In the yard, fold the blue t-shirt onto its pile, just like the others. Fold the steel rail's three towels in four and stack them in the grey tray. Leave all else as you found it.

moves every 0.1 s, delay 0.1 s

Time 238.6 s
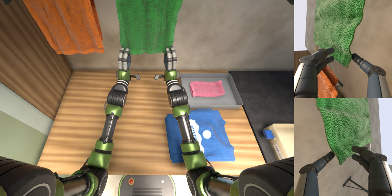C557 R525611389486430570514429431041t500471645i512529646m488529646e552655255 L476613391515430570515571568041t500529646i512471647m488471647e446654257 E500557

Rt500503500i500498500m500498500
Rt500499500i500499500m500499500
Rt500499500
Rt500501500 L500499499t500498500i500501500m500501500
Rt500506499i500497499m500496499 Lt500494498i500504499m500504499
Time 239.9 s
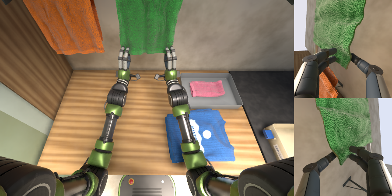C557 R525611389486430570514429431029t500476646i512523647m488523647e552655255 L476612391515430570515571568028t500522645i512477647m488477646e446654257 E500557

Rt500501500i500499500m500498500 Lt500491497i500507498m500507498
R500499499t500505499i500496499m500495499 Lt500499500i500501500m500501500
Rt500499500i500499500m500500501 Lt500496499i500503500m500503500
R500498499t500505499i500496499m500496499 L500499499t500503501i500498501m500499501
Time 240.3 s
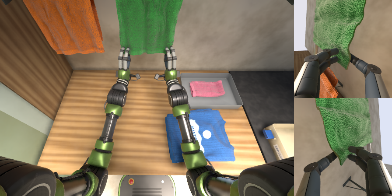C557 R525611390486430570514429431022t500480645i512521646m488519646e552655255 L476612391515430570515571568020t500518644i512481646m488480646e446654257 E500557

Rt500511496i500492497m500492497 Lt500496499i500504499m500504499
Rt500514495i500489497m500489496 Lt500490497i500508498m500508498
Rt500512495i500490497m500489496 L500499499t500485494i500512496m500512496
R500499499t500509497i500492498m500491498 L500498499t500484493i500513496m500513496
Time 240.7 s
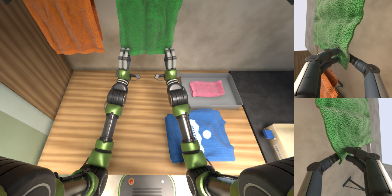C557 R525610390486430570514429431003t500491641i512512644m488511644e552655255 L476612391515430570515571568009t500512642i512486645m488485645e446654257 E500557

R500499500t500508497i500492498m500492498 Lt500488494i500511496m500511496
Rt500511496i500491497m500490497 Lt500489495i500511496m500510497
R500498500t500512495i500490497m500489496 L500498500t500489495
Ri500490496m500488495 Li500511496
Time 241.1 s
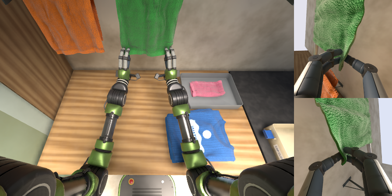C557 R525610390486430570514429431000t500494641i512509643m488508644e552655256 L476612391515430570515571568000t500506640i512490644m488492643e446654258 E500557

Rt500512494i500489496 Lt500488495m500510497
Rt500513494 Li500512495m500510496
Rm500488495 Lt500487494
Rm500487495 Li500513495m500511495
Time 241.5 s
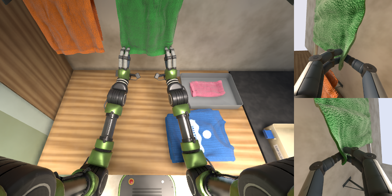C557 R525610390486430570514429431000t500495641i512508644m488508644e552654256 L476612392515430570515571568000t500505641i512490644m488492644e446654258 E500557

R500499499t500513493i500488495
hold
Rt500514493m500487494 Lt500487493
Ri500488495
hold
Rm500486494
hold
R500497498 L500496497
R500492495499500500500 L500491495
R501485492498500500500i500487494 L499482491498501501500
R501477488497500499500 L499473486497501501500
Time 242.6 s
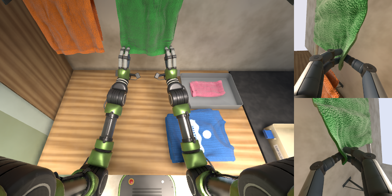C557 R525609389486430570514428432000t500495642i512508644m488508645e552654256 L476610391515430570515571568000t500505641i512491644m488492644e446654257 E500557

R501470485496500499500 L498466482496501501500
R501465483495500499500 L498462480495500501500
R502463482494500499500 L498460480494500501500
R502462482493500498500 L499460481493500502500
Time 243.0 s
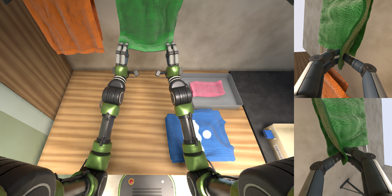C557 R526600385485434574513425435000t500495642i512508644m488508645e552655254 L475600386517434573515575565000t500505641i512491644m488492644e446655256 E500557

R502461482492499498500 L499460481492501502500
R501460482492499498500 L499460482492501502500
R501459481491499498500 L498460482492501502500
R501459481491500498500 L498459482491500502500
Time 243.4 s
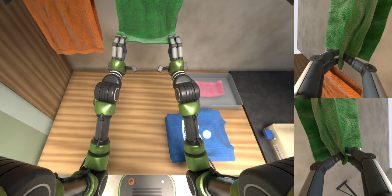C557 R526588380484441579512419442000t500495642i512508644m488507645e552655255 L475588381519441579513581557000t500505641i512491644m488492644e446655257 E500557

R501458482490500498500 L498458482490500502500
R501458483489500498500 L499458483489500502500
R501461485489499498500 L499461485489500502500
R501467487490499498500 L499468487490500502500
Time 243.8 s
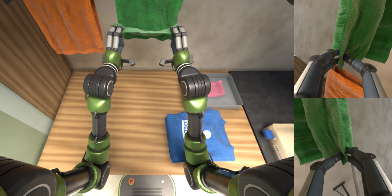C557 R526575375482451585510413452000t500495642i512508644m488507645e550653263 L475575376520451585512587548000t500505641i512491644m488492644e448653265 E500557

R501477490493500498500 L499477490493500502500
R500486493496500499500
Rt500515492 L500493496498501501500
hold
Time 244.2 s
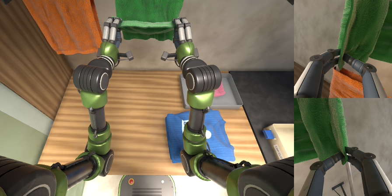C557 R526568372481458589509409459000t500495642i512508644m488507645e548650274 L474568373521458588510591541000t500505641i512491644m488492644e451650275 E500557

hold
L500499499500500500500
hold
B496500500
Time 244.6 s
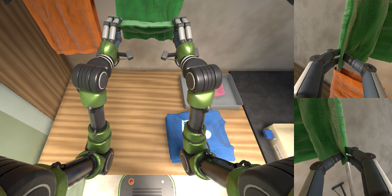C557 R526567372481458589509409459000t500495642i512508644m488507645e547650275 L474567373522458588510591541000t500505641i512491644m488492644e451650276 E500557

B486500500
B474500500
B463500500
B454500500
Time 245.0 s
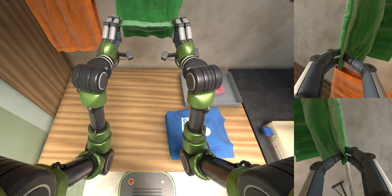C557 R526568371481458589509409459000t500495642i512508644m488507645e547650274 L474568372522458588510591540000t500505641i512491644m488492644e451650275 E500557

B446500500
B439500500
B435500500
B433500500
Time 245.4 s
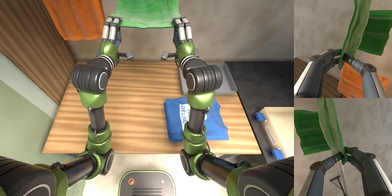C557 R526567372481458589509409459000t500495642i512508644m488507645e547650277 L474567372522458588510591541000t500505641i512491644m488492644e451650279 E500557

B433500500
B435500500
B439500501
B445500501
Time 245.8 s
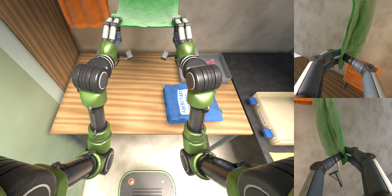C557 R526567372481458589509409459000t500495642i512508644m488507645e547650278 L474567373522458588510591541000t500505641i512491644m488492644e451650280 E500557

B452500500
B461500500
B472500500
B484500500
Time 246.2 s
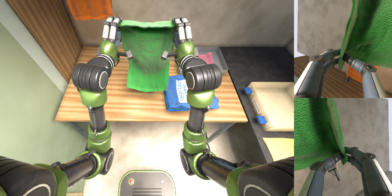C557 R526567373481458589509409459000t500495642i512508644m488507645e547650278 L474567374522458588510591541000t500505641i512491644m488492644e451650279 E500557

B494502500
B500512500
B502527500
R495499500 B503541500
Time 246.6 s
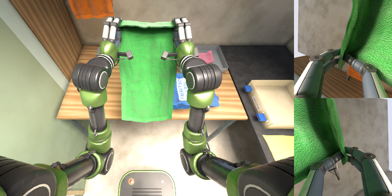C557 R526568373481458589509409459000t500495642i512508644m488507645e546650275 L474567373522458588509591541000t500505641i512491644m488492644e450650276 E500557

B502547500
B502545500
B501534501
L508499498 B501516501
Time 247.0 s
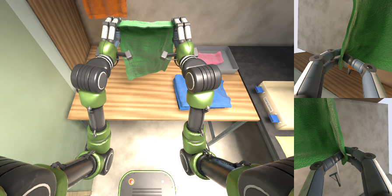C557 R526567372481458589508409459000t500495642i512508644m488507645e552650275 L474567373521458588510591541000t500505641i512491644m488492644e455650276 E500557

hold
hold
hold
hold
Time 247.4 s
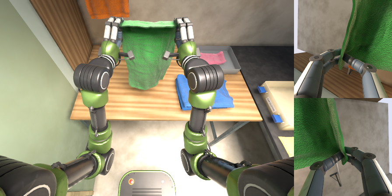C557 R527568372482458589509409459000t500495642i512508644m488507645e546650274 L475567373522458588509591541000t500505641i512491644m488492644e450650276 E500557

hold
hold
hold
hold
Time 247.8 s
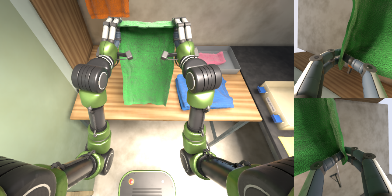C557 R526567372481458589509409459000t500495642i512508644m488507645e549650275 L474568373521458588510591541000t500505641i512491644m488492644e452650276 E500557

hold
hold
hold
hold
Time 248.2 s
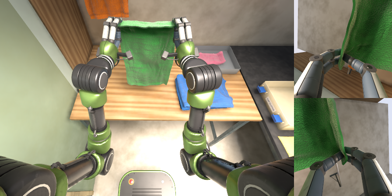C557 R526567372481458589509409459000t500495642i512508644m488507645e547650275 L474567373522458588510591541000t500505641i512491644m488492644e450650276 E500557

hold
hold
hold
hold
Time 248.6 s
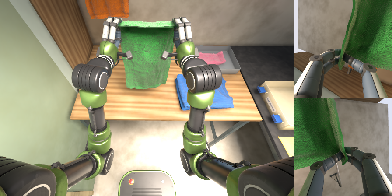C557 R526567372481458589509409459000t500495642i512508644m488507645e548650275 L474567373522458588510591541000t500505641i512491644m488492644e451650276 E500557

hold
hold
hold
hold
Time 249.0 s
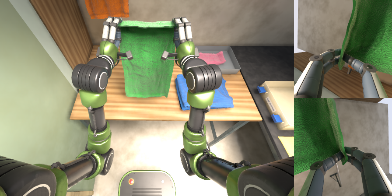C557 R526567372481458589509409459000t500495642i512508644m488507645e547650275 L474567373522458588510591541000t500505641i512491644m488492644e451650276 E500557

hold
hold
hold
hold
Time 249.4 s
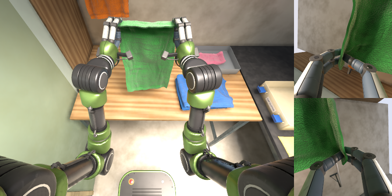C557 R526567372481458589509409459000t500495642i512508644m488507645e547650275 L474567373522458588510591541000t500505641i512491644m488492644e451650276 E500557

hold
hold
hold
hold
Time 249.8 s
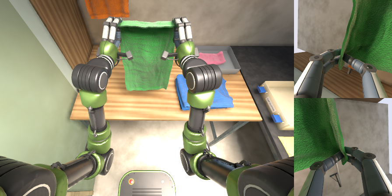C557 R526567372481458589509409459000t500495642i512508644m488507645e547650275 L474567373522458588510591541000t500505641i512491644m488492644e451650276 E500557

hold
hold
hold
hold
